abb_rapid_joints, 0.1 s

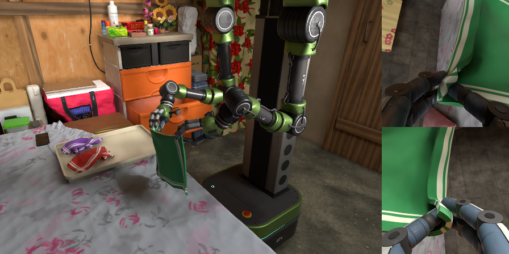R joints 8 -17 124 35 -80 -42, 503 -114 738, 76 64 -12, 16 -1 99, 0, tips 0 -7 145, 12 4 147, -12 3 146. L joints 0 -11 132 24 -96 -22, 509 100 779, 78 -56 -29, -33 3 -94, 0, tips 0 8 143, 12 -5 146, -12 -4 146. Torso joints 399. Base. Camera 947 809 1192, -51 -75 -41, -82 57 0
T_ROB_R: MoveAbsJ [7.9,-16.7,123.7,34.6,-80.0,-42.5], vmax, fine, tool0;
T_ROB_R: g_MoveTo 0.0;
T_ROB_R: Set_thumb [0.0,-7.0,145.4];
T_ROB_R: Set_index [11.5,3.5,146.9];
T_ROB_R: Set_middle [-11.5,3.4,146.0];
T_ROB_L: MoveAbsJ [0.2,-10.9,132.3,24.3,-96.2,-22.0], vmax, fine, tool0;
T_ROB_L: g_MoveTo 0.0;
T_ROB_L: Set_thumb [0.0,8.2,143.2];
T_ROB_L: Set_index [11.5,-5.1,146.4];
T_ROB_L: Set_middle [-11.5,-4.1,146.5];
Set_torso [398.7];
Set_base [0.0,0.0,0.0];

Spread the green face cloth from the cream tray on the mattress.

T_ROB_R: MoveAbsJ [11.9,-14.4,127.2,36.0,-92.0,-45.1], vmax, fine, tool0;
T_ROB_R: Set_thumb [0.0,22.0,127.2];
T_ROB_R: Set_index [11.5,-19.9,133.7];
T_ROB_R: Set_middle [-11.5,-17.0,134.3];
T_ROB_L: MoveAbsJ [0.4,-13.1,132.5,24.8,-95.8,-22.1], vmax, fine, tool0;
T_ROB_L: Set_thumb [0.0,-16.0,128.9];
T_ROB_L: Set_index [11.5,16.6,134.1];
T_ROB_L: Set_middle [-11.5,17.4,133.9];
Set_base [0.0,-0.1,0.0];
